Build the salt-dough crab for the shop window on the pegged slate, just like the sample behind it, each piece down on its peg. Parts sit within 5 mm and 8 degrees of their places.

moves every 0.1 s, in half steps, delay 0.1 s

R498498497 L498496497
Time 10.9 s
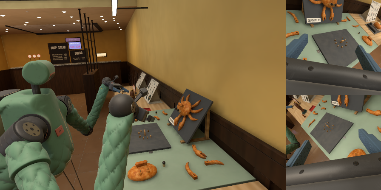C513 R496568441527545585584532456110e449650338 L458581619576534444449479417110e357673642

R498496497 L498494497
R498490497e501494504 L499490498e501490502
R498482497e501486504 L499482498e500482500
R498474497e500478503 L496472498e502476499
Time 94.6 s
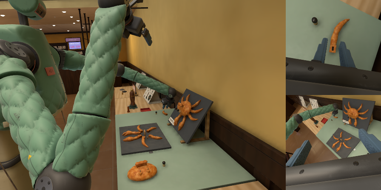C513 R496488440527545585584532456110e448570337 L547634652479580556594501535028e444535638

hold
hold
hold
hold
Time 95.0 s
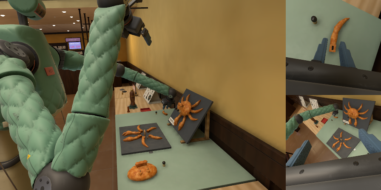C513 R496487440527545585584532456110e448570337 L547635651479580556594500535028e444535637

hold
L498494497
hold
hold
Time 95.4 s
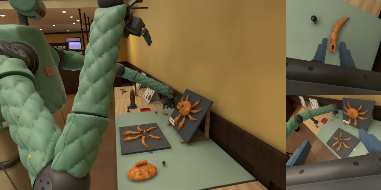C513 R496487440527545585584532456110e448570337 L547634651479580557594500535028e444535637

hold
L495504511
L492514526
L488530538
L490542541
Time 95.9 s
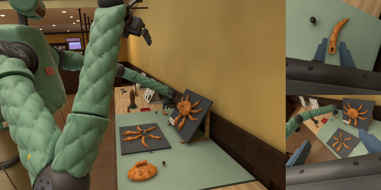C513 R496488440527545585584532456110e448570337 L547636654479580557594500535028e444536637

L493548527
L495546511
L498530501
L498518497
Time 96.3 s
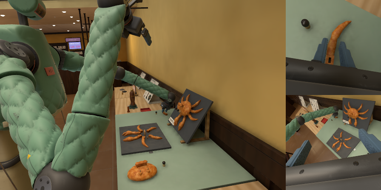C513 R496487441527545585584532456110e448570337 L546645660479580556594500535028e444542634

hold
hold
hold
hold
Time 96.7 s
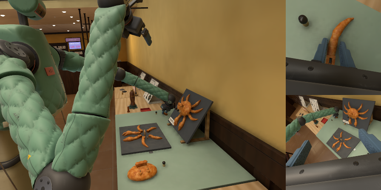C513 R496487440527545585584532456110e448570337 L546649660479580556594500535028e445543633

L498496501500500500497
hold
L497496500500500500497
hold
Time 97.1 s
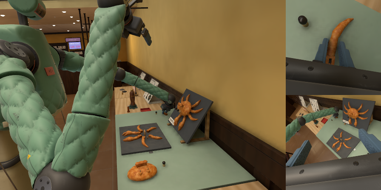C513 R496487440527545585584532456110e448570337 L546649660479580556594500535025e445543633

L496496498500500500497
hold
L497494500
L497484500500500500497
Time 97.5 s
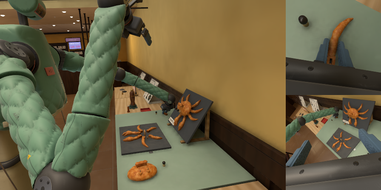C513 R496487440527545585584532456110e448570337 L545649660479580556594500535021e445543633

L498468497e513490491
L491452484500502500500e505478504
L483442466500506500500e494474516
L469452443500508500497e487480519
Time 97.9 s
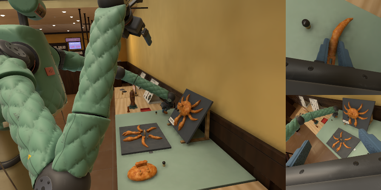C513 R496488441527545585584532456110e448570337 L545644659479580557594500534021e443539636

L460468420500508500500e486488515
L453480408500508500500e490494510
L453488408500510500500e494502505
L455492407500512500500e500504500
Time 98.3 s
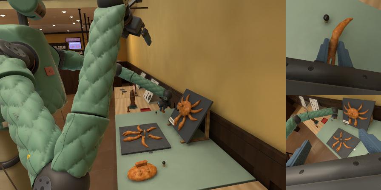C513 R495487440527545585584532456110e448570337 L537636643484580558596500528021e437534644

L453492404500512500500e505504496
L452490406500512500500
L452490406498512501500
L452492406500512503500
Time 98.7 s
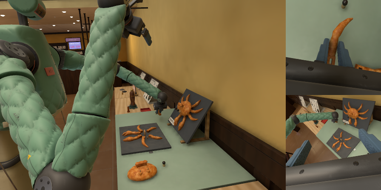C513 R496487440527545585584532456110e448570337 L528635624489580559598499519020e434533647

L455492407501512502500
L453492404500512500500e520510480
L452492406500512500500e522510479
L453492408500512500500e524512478
